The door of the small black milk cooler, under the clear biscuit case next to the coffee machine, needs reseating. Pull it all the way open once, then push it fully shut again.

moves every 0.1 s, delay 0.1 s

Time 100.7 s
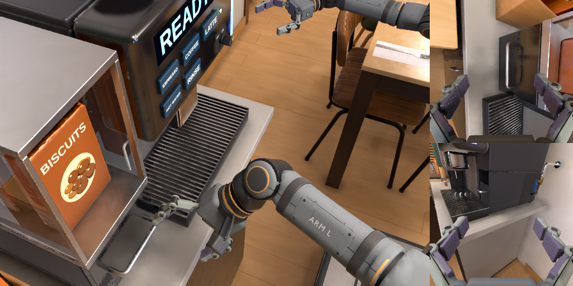C550 R530681516413507452451494587106e646669496 L477680340431572491429436529106e575628290

L492502495504504498460
L484504492505506498460
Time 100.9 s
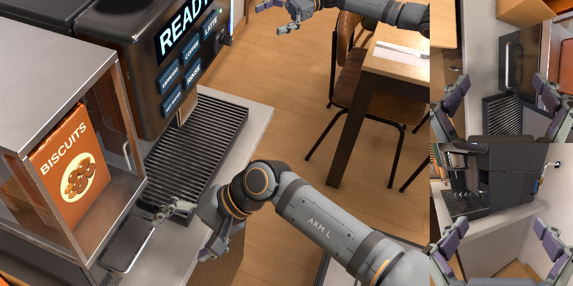C550 R530681516413507452451494587106e646669496 L476681340432573493429436529098e575628289

L479507491507507497460
L475511491507507497460
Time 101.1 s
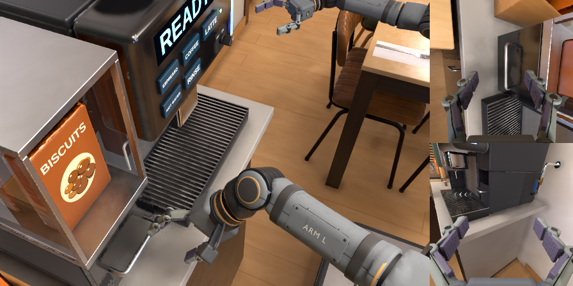C550 R530681516413507452451494587106e646669496 L473682338433574498429436530072e574626289

L473515493507506498460
L474520497505505499472
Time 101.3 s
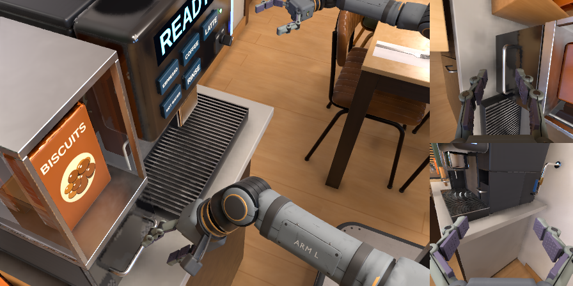C550 R530681516413507452451494587106e646669496 L468684337434575504429437530042e574631290

L475523500503503500500
L477524503
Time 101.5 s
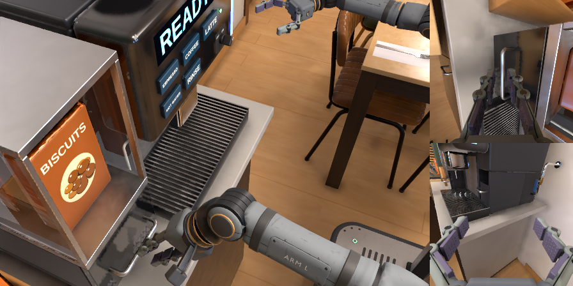C550 R530680516413507452451494587106e646669496 L464686336435576507429436529022e574640295

L480524504
L484521505
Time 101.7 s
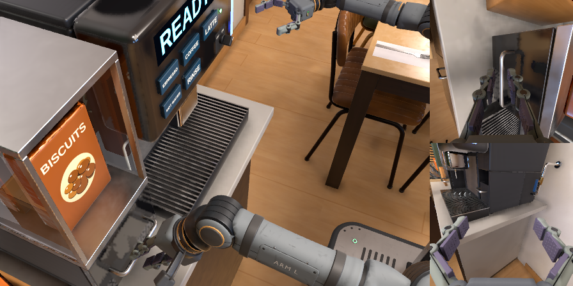C550 R530681516413507452451494587106e646669496 L459692336435576509429436530022e573649301

L487516504500500501500
L491510502
